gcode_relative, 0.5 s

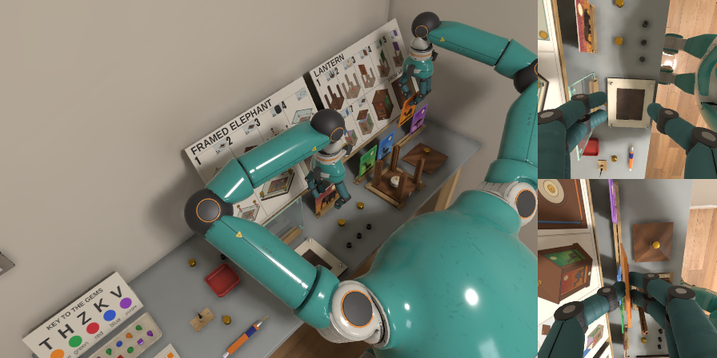R 471 -414 235, 0 1 -100, -99 -10 0, 0, tips 0 -8 144, 12 7 146, -12 7 146. L 342 50 236, 1 -1 -100, -100 -10 -1, 45, tips 0 31 145, 12 -31 146, -12 -31 147. Base. Camera -117 454 975, 60 -32 -73, -58 -81 -12

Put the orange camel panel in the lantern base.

T1 G91 G1 X-95.2 Y89.9 Z3.8 A-0.4 B1.8 C0.1 S0.0
T2 G91 G1 X0.0 Y0.0 Z0.0 A0.0 B0.0 C0.0 S45.4
